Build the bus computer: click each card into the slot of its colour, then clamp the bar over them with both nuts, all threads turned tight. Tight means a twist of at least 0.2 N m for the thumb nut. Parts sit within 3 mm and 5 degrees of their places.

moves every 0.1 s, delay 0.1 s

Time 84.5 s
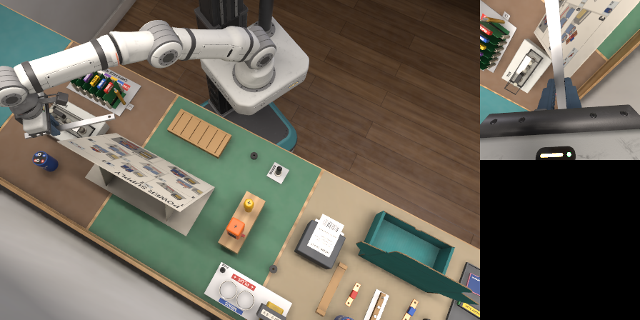C572 R372740350500600500524500403015e447710396

R490503554500516500500
R487503566500522500500
R488503568500524500500
R488504570501525500500
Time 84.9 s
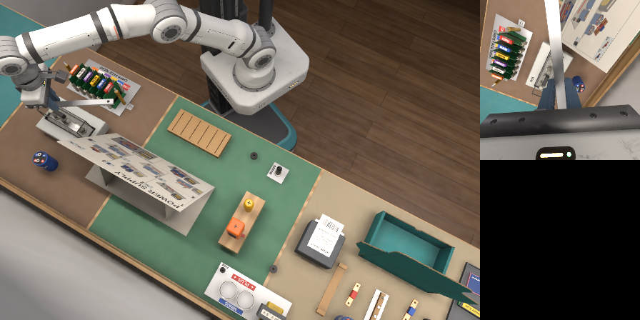C572 R368742372500600499501499400015e451699408

R487504570501525499500
R488506569501525499500
R488508568500524500500
R488514566500520500500
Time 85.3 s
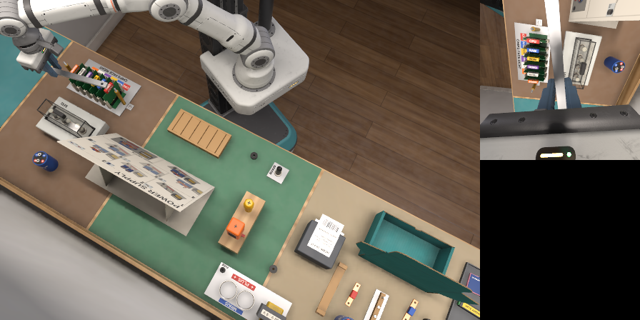C572 R363744400500600500467500406015e452694421

R489520560500514500500
R491529548501507500500
R494535536
R496543521
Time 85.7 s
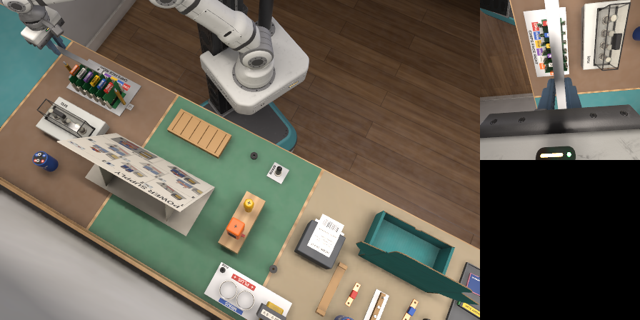C572 R359753423500600500451500413015e452694431

R498549510
R499552502
R500550500
R500542500
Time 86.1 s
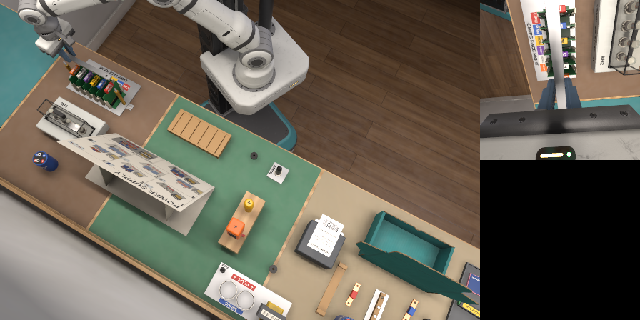C572 R358773427500600500451500413015e449695433

R501531500
R501516500
R500506500
hold
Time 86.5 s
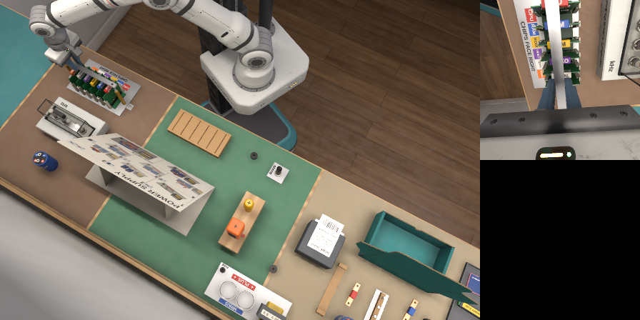C572 R358784427500600500452500413015e447697433

R500499499
hold
hold
hold
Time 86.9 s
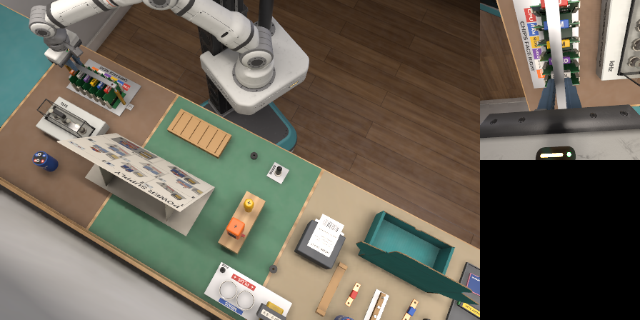C572 R358784427500600500452500413015e447697433

R500499500
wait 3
R501504499
R502510498
R501514498
R501514499
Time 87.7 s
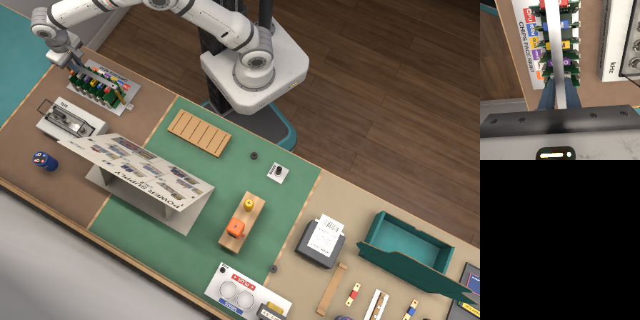C572 R359786426500600500452500413015e447698433

R500515499
R501515500
R500510500
hold
